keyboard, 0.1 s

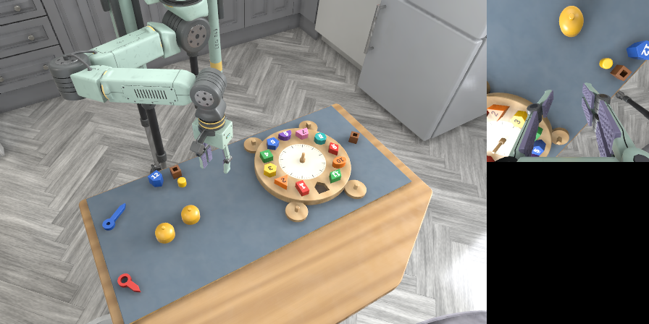R -74 740 641, 1 100 0, -89 1 46, 51. Base. Camera 838, 0 75 66, 100 0 0

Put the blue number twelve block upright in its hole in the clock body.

> a28 e3
